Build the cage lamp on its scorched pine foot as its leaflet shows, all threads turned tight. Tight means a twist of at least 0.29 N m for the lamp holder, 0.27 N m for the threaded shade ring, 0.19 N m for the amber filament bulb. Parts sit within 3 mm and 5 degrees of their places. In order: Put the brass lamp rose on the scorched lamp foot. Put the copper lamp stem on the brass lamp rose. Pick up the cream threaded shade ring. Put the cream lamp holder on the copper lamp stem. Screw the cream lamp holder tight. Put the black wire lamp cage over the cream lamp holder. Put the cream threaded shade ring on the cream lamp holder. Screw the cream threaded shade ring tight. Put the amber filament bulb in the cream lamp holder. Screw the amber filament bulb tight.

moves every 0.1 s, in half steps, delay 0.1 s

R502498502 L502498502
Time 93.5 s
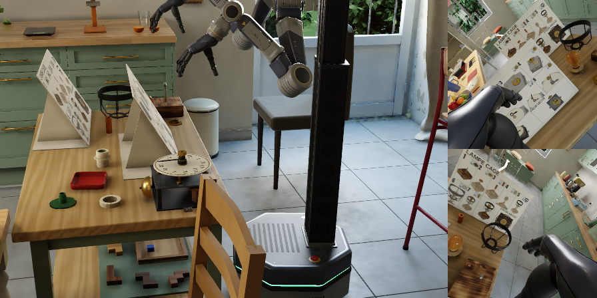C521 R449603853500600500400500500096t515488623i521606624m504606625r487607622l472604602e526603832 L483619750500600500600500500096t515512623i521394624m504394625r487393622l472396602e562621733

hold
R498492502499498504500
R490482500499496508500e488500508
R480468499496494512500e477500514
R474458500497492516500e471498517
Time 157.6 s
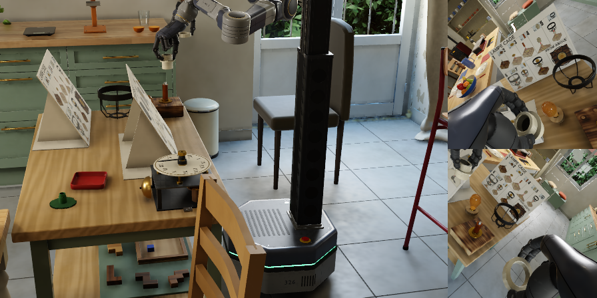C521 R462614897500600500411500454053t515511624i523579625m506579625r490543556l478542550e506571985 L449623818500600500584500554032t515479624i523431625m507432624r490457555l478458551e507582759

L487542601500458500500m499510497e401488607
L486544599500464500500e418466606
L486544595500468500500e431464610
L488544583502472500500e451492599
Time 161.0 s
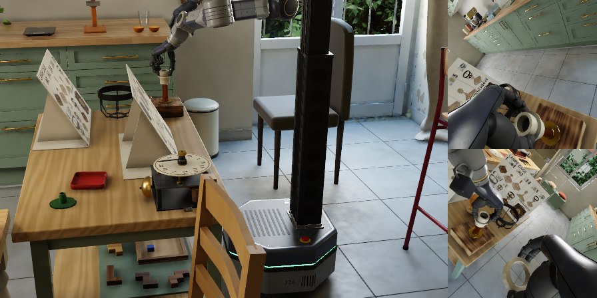C521 R462614897500600500411500454053t515511624i524578625m506579625r490543556l478542550e505572985 L445643845501600499586499449032t515479624i524432625m506432624r490457555l478458551e502569764

L503504494500562500500
L503504494500562500500
L503504494500564500500e497544504
L503504496498568500500
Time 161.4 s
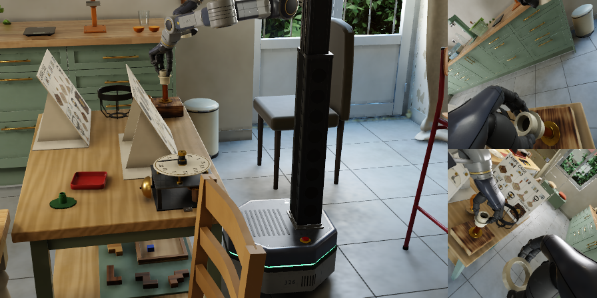C521 R462614897500600500411500454053t515511624i524578625m506579625r490543556l478542550e505572985 L445643845500600500553500415032t516479624i524431625m506432624r490457555l478458551e503575763

L503504496498572500500
L503504494500582500500e471540540
L503504494500594500500
L501504494498600500500
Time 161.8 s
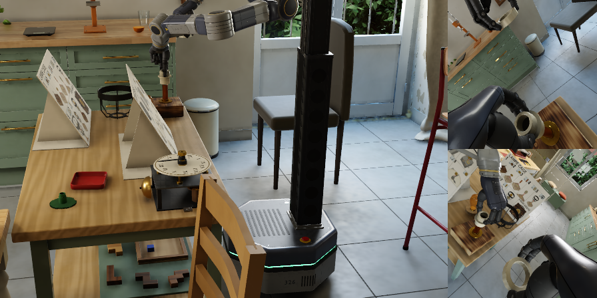C521 R462614897500600500411500454053t515511624i524578625m506579625r490543556l478542550e505572985 L445643845500600500498500400032t516478624i524431625m506431625r490457555l478458551e497584771

L503504494498602500500e442496592
L503506494498604502500
L501506494498604502500
L501506494498602502500e461482613
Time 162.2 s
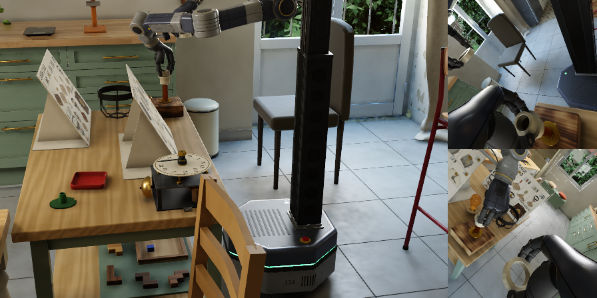C521 R462614897500600500411500454053t515511624i524578625m506579625r490543556l478542550e505572985 L445643845499600500428500430032t515478624i524431625m506431625r490457555l478458551e486583792

L501506494498600502500
L501504494498568500500
L501504494498526500500
L501504494500506502500
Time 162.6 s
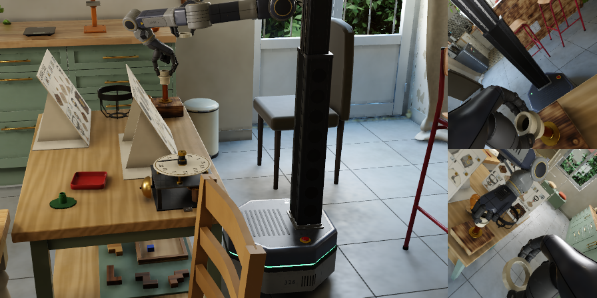C521 R462614897500600500411500454053t515511624i524578625m506579625r490543556l478542550e505572985 L445643845500600500402500482032t515478624i524431625m506431625r490457555l478458551e482580807

hold
Lt502479494i498513496m500509496
L501502496t501491499i499506499m500504499
Lt500501500i500499500m500499500
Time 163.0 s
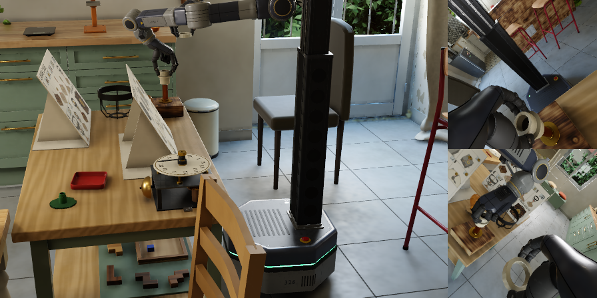C521 R462614897500600500411500454053t515511624i524578625m506579625r490543556l478542550e505572985 L445643845500600500402500483032t514478624i524431625m506430624r490457555l478458551e482580807

L501498496500488502500t500502500i500498500m500498500
L501498496500470502500t500503500i500497500m500497500
L503498496500444500500t501504500i500497500m500497500e511508447
L503498496500418500500t501505500i500494500m500494500r500501504l501502502
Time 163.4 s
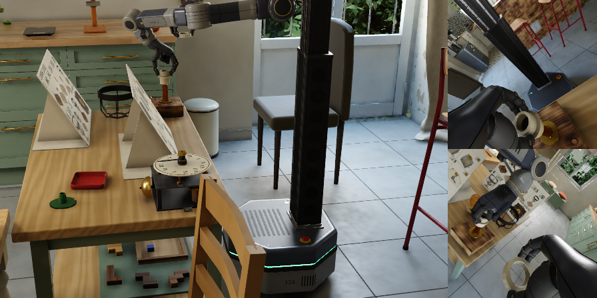C521 R462614897500600500411500454053t515511624i524578625m506579625r490543556l478542550e505572985 L445643845499600500406499467038t514481624i524427625m506427625r490457555l478458551e483581800

L502498498500406500500i499494500m500494500r500501503l500501502e535510400
L502498498502402502500i499497500m500496500r500502507l500501504
L504496499502402502500r500501504l500501503e551508399
L504496499502402500500m500501500l501502504
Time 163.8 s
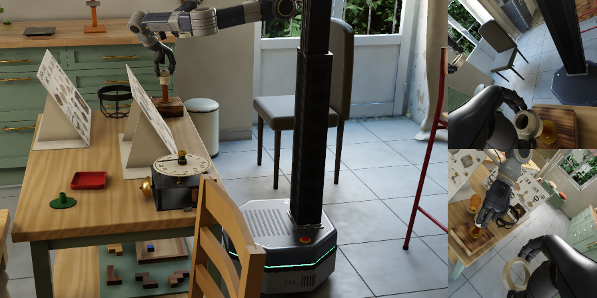C521 R462614897500600500411500454053t515511624i524578625m506579625r490543556l478542550e505572985 L445643845499600498451498413048t515485624i523422625m506421625r490459561l478459554e492583778

L502498500502402500500r500500502l501501503e553496424
L502498500502402500500t500499500l501501504
L502498500502414500500r500500502l500500502e534454453
L504498501502428502500r500500502l500500502
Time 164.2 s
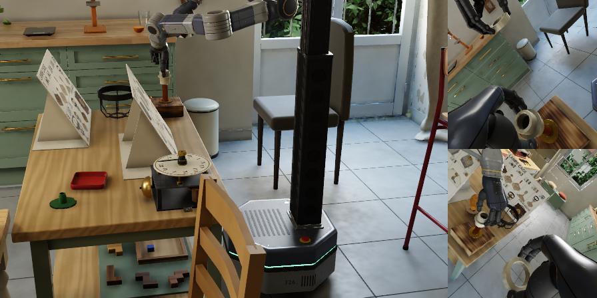C521 R462614897500600500411500454053t515511624i524578625m506579625r490543556l478542550e505572985 L445643845501600499522499402047t515485624i523422625m506422625r490459564l479461559e502578764

L502498500500434502500e505424493
L502498500500438500500
L504500501500444500500
L506500501502446500500e491460517
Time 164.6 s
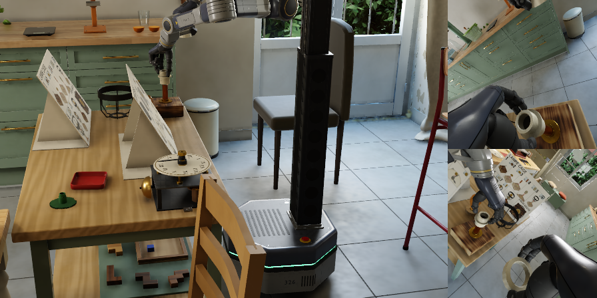C521 R462614897500600500411500454053t515511624i524578625m506579625r490543556l478542550e505572985 L445643845500600498565499424047t515484624i523422625m506422625r490459565l478461560e501561765

L504498501502446500500e492496509
L502500500500440500500
L500498500500434500500
L500496500500428500500e473518528
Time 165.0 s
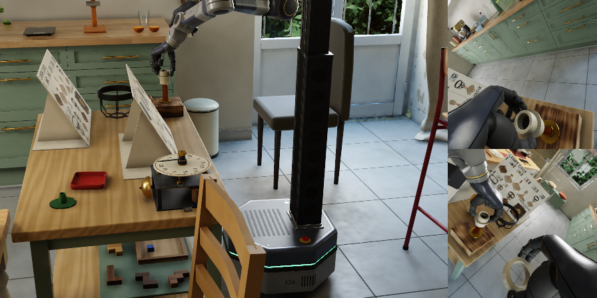C521 R462614896500600500411500454053t515511624i524578625m506579625r490543556l478542550e505572985 L445643845501600499594499465047t515484624i523422625m506422625r490459566l478461560e499563768

L500498500500416500500
L500500500500406500500e452522569
L502500500500402500500
L502498500498402500500e456524584
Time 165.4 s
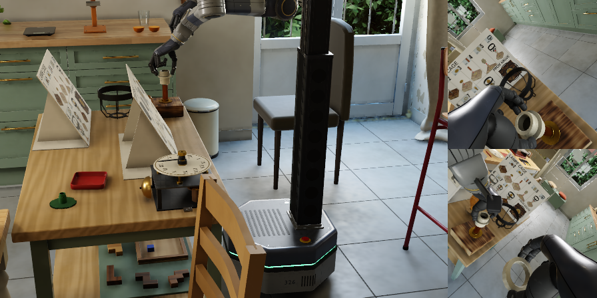C521 R462614897500600500411500454053t515511624i524578625m506579625r490543556l478542550e505572985 L445643845501600501595499532047t515484624i523422625m506422625r490459566l478461560e490567780

L502500498498402500500
L504500499498414500500e472526572
L506500499498450498500
hold
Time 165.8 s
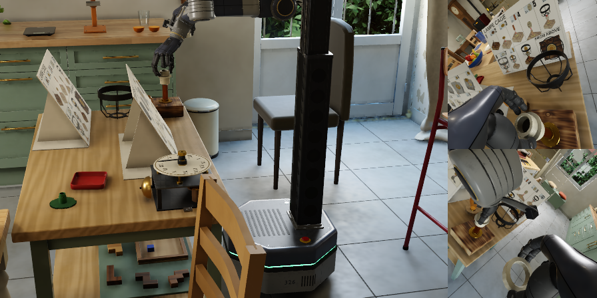C521 R462614897500600500411500454053t515511624i524578625m506579625r490543556l478542550e505572985 L445643845500600500563500578047t515484624i523422625m506422625r490459566l478461560e484572794

hold
hold
L502502498t500494500i500506500m500505501
Lt500489500i500512500m500511501
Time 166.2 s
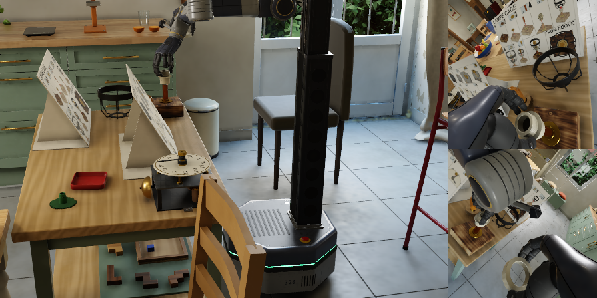C521 R462614897500600500411500454053t515511624i524578625m506579625r490543556l478542550e505572985 L445643845501600500561499579047t515484624i523422625m506422625r490459566l478461560e484572795

L502502498t500499500i500502500m500502500
Lt500494499i500501500m500501499r500500499l501500499
L502502498500506500500t501483496i499505498m500503497r500500497l501500497
L500504498500518500500t502474492i499511497m499510496
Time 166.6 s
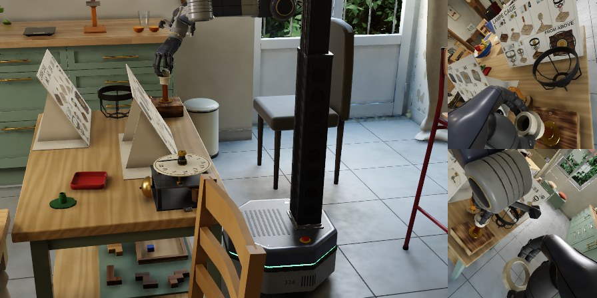C521 R462614897500600500411500454053t515511624i524578625m506579625r490543556l478542550e505572985 L445643845501600500562499579036t515479624i523428626m506427625r490459565l479461559e484572794

L501504496500550500500r500500497l501500497e512484463
L501504496502582500500t502474493i499515497m500510498r500500497l501499497
L501504496502596500500t502474493e535474421
L501504496500600500500r500499497l500500498
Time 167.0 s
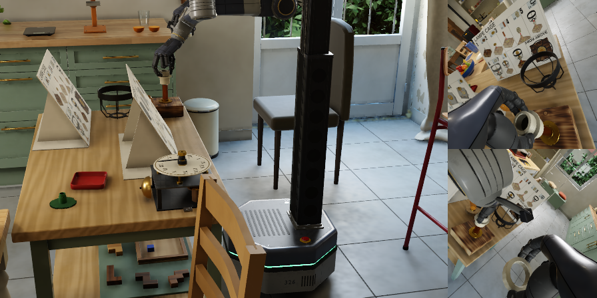C521 R462614897500600500411500454053t515511624i524578625m506579625r490543556l478542550e505572985 L445643845501600500593499536033t515478624i524428625m506430624r490459561l479460555e489568782

L501504496500602500500l500500498e550478421
L502504498500600498500
L502504498500584498500r500499497l500499498e535474457
L502506498502566500500e521460481
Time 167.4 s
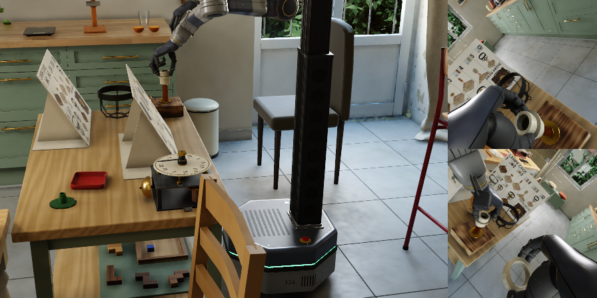C521 R462614897500600500411500454053t515511624i524578625m506579625r490543556l478542550e505572985 L445643845501600499596499472033t516477624i524428626m506430624r490459558l479460553e498562769

L502506498500560500500
L503504496500556498500r500499499l500499499
L503504496500552498500
L500504498500550500500
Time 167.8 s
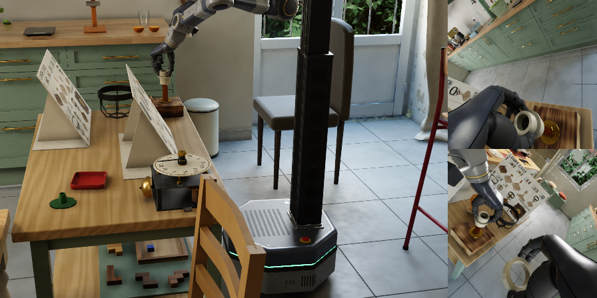C521 R462614897500600500411500454053t515511624i524578625m506579625r490543556l478542550e505572985 L445643845501600499571499430033t516477624i524428626m506430624r490457556l478459551e501558767

L502504498500548500500e511586473
L502504498500554500500
L502504498500566500500
L502504498500572500500
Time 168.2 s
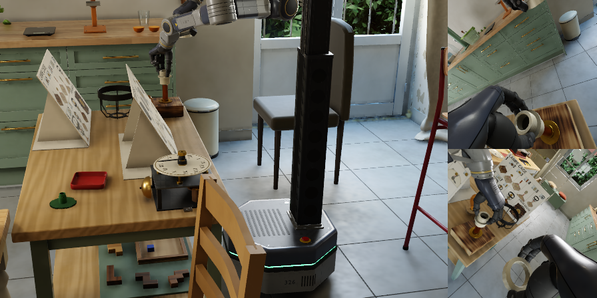C521 R462614896500600500411500454053t515511624i524578625m506579625r490543556l478542550e505572985 L445643845500600499543500410033t517477624i524427626m506430625r490457556l478459551e502576763

L502504498498582500500t499475493e469550541
L502504498498594500500e453526561
L502506498498600498500
L502506498498602500500
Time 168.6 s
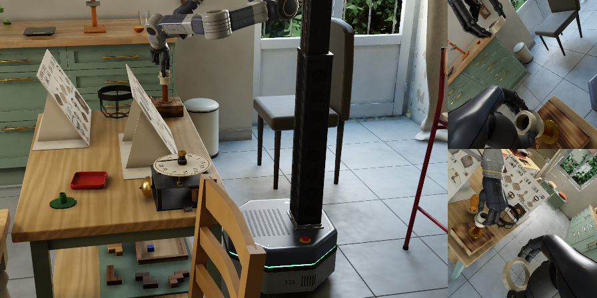C521 R462614897500600500411500454053t515511624i524578625m506579625r490543556l478542550e505572985 L445643845499600500479499402033t516476624i524427626m506429625r490457556l478459551e494583775

L503506496498602500500e449494601
L503506496498602500500
L503506496498602500500
L503506496498600500500e473486613
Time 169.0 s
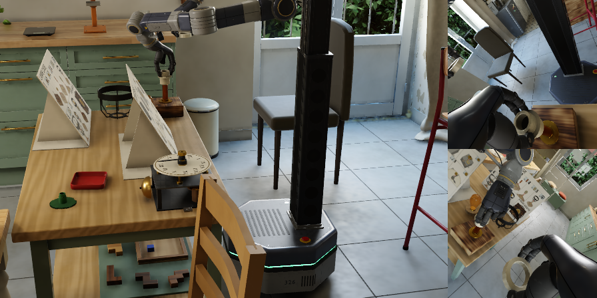C521 R462614897500600500411500454053t515511624i524578625m506579625r490543556l478542550e505572985 L445643845499600501417500444033t515476624i524427626m506429625r490457556l478459551e484582798

L503504496498572502500
L503504496498530502500
hold
hold
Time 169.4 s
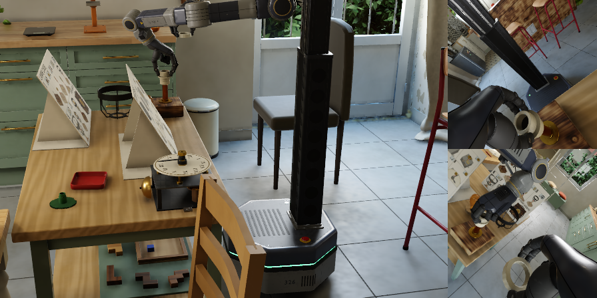C521 R462614897500600500411500454053t515511624i524578625m506579625r490543556l478542550e505572985 L445643845500600500402500482033t514476624i524427626m506429625r490457556l478459551e482580807

L503502496t502478493i498514496m500509497
Lt501490498i499506499m500504499
L503498496500486500500t500501500i500499500m500499500
L503498496500466500500t500502500i500498500m500498500
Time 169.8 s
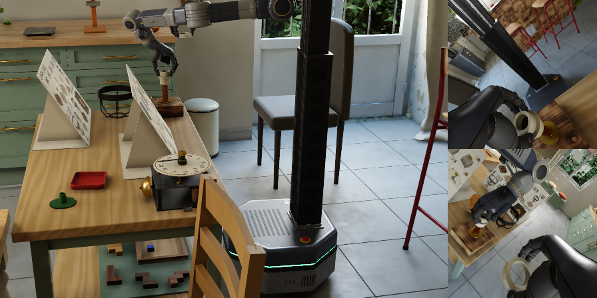C521 R462614897500600500411500454053t515511624i524578625m506579625r490543556l478542550e505572985 L445643845500600500402500481034t514477624i524427626m506429625r490457556l478459551e482580806

L503498496500438502500t501503500i500497500m500498500e510506439
L504498499500414502500t501504500i500496500m500497500
L504498499502404500500t501506500i500496500m500495500r500502502l500501502e535512396
L502498498502402500500m500495500r500503504l501502505
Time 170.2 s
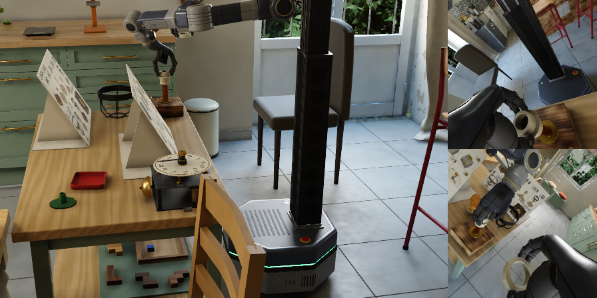C521 R462614897500600500411500454053t515511624i524578625m506579625r490543556l478542550e505572985 L445643845499600499425499434041t514481624i524424626m506425625r490457556l478459551e487582788

L502498498500402500500m500495500r500502506l500501504e550506405
L502498500502402502500m500498501
L502496500502402502500m500501500l500500502e551488425
L504496501502404500500m500503500r500500502
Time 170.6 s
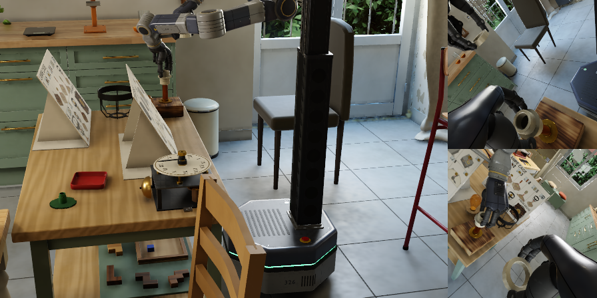C521 R462614897500600500411500454053t515511624i524578625m506579625r490543556l478542550e505572985 L445643845500600498499498400048t515484624i524422626m506420625r490460562l478460556e498581769

L504498501502416500500m500502500r500500502e529444460
L502498500502430502500r500500502l500500502
L502498500500438502500r500500502e502420500
L502500500500444500500r500500502
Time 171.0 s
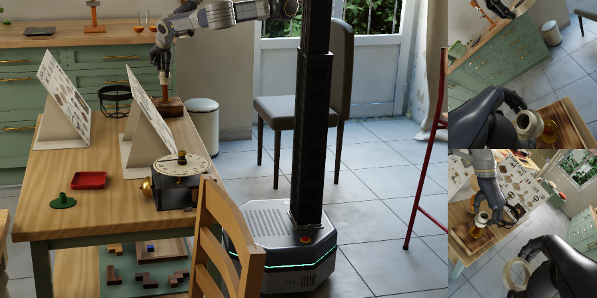C521 R462614897500600500411500454053t515511624i524578625m506579625r490543556l478542550e505572985 L445643845500600499553499415048t515485624i524422626m506422625r490460565l478460558e502567764

L502500500500448500500i500501499l501500501
L504498501502450500500l501501501e489448527
L506498503502450498500e492496511
L504500501500440498500e489534502
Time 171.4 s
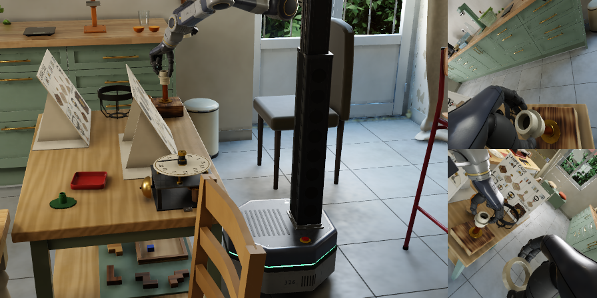C521 R462614897500600500411500454053t515511624i524578625m506579625r490543556l478542550e505572985 L445643845501600499581499442047t515485624i524423625m506422625r490460566l479461559e500556768

L500498498500430500500
L498498498500422502500
L500498500500412502500e459526552
Rt502524497m500488496 L502498502500404502500
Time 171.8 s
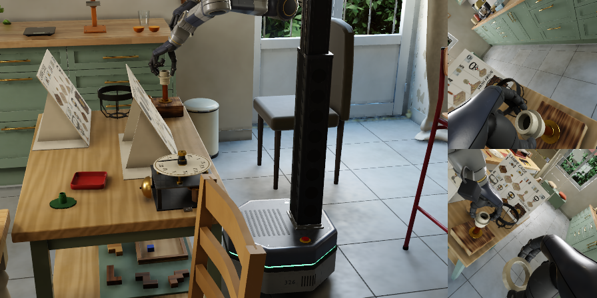C521 R462614896500600500411500454053t515511624i524578625m506579625r490543556l478542550e505572985 L445643845501600500599499488047t515485624i524423625m506422625r490460566l479461559e495564773

L502498500500400500500e452522579
L502500498498400498500
L502500498498402498500e464526583
L504500499498418500500
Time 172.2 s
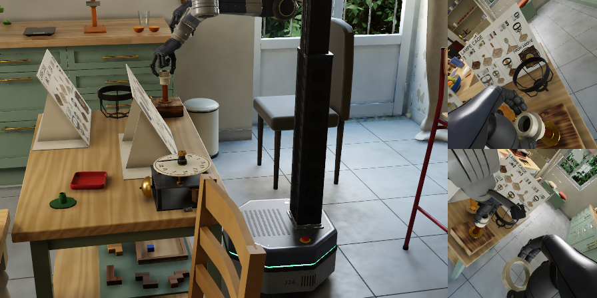C521 R462614897500600500411500454053t515510624i524578625m506578625r490543556l478542550e505572985 L445643845500600501575499566047t515485624i524423625m506422625r490460566l479461559e486569790

L504498501498456500500
hold
L505500497500498498500
hold
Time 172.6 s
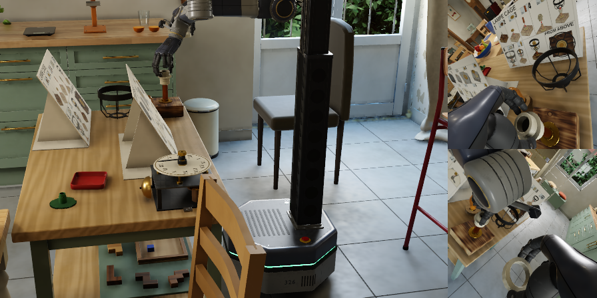C521 R462614897500600500411500454053t515510624i524578625m506578625r490543556l478542550e505572985 L445643845501600501561499579047t515485624i524423625m506422625r490460566l479461559e484571795

hold
Lt500493500i500506500m500507500
L502502500t500495500i500505500m500506500
Lt501492499i500503500m500503499r500500499l500500499
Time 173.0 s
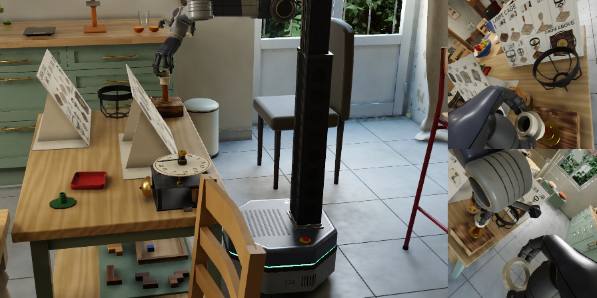C521 R462614897500600500411500454053t515510624i524578625m506578625r490543556l478542550e505572985 L445643845501600501561499579038t515481624i524427625m506427625r490460566l479461559e484571795

Lt501484497i499506499m500505498r500500497l500500498
L503502496500506500500t502475494i499510498m499510497l501500497
L501502496500518502500t502476493i499510498r500500497
L499504496500550502500t502475493i499512498m500511497r500500497l501499497
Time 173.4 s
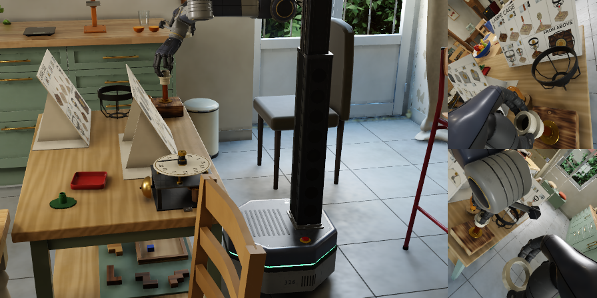C521 R462614897500600500411500454053t515510624i524578625m506578625r490543556l478542550e505572985 L445643845501600500564499577032t515477624i523429625m506429624r490460563l479461557e484571794

L499504496500582500500t502475493m500511497r500500497e525476437
L501504496500598500500r500500497l500500498
L501506496500602500500t502474492r500500497l500500498e544478418
L501506496500602498500
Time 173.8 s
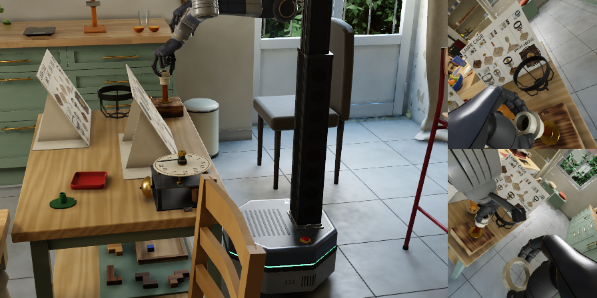C521 R462614897500600500411500454053t515510624i524578625m506578625r490543556l478542550e505573985 L445644845501600500596500526032t515477624i524430625m506430624r491460560l479461554e491566778

L501506496500598500500e548480433
L503506496500582500500r499499498l500499498e535464459
L503506496500566500500e521462483
L503506496500560500500
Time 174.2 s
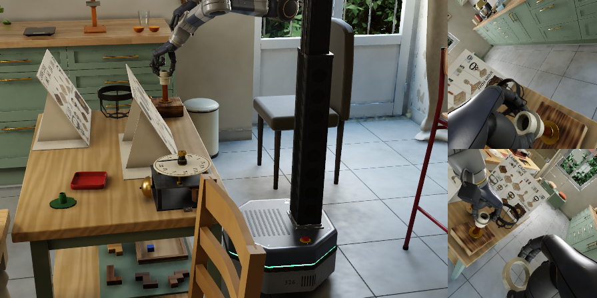C521 R462614897500600500411500454053t515510624i524578625m506578625r490543556l478542550e505572985 L445644845501600499592499461032t516477624i524430625m506430624r490460557l479460552e499559769

L503506496500556498500r500498499l500499499
L501506496500552500500
L501506496500552500500e511568471
L501506496500552500500
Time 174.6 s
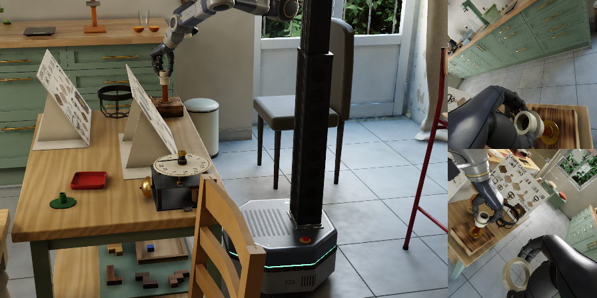C521 R462614897500600500411500454053t515510624i524578625m506578625r490543556l478542550e505573985 L445644845500600499568499427032t516477624i524429625m506430625r490458556l478459551e502563765

L500506498500556500500
L500506498498566500500
L502506498498574500500
L502506498500584500500t499475493i498513497r500499500e471552540
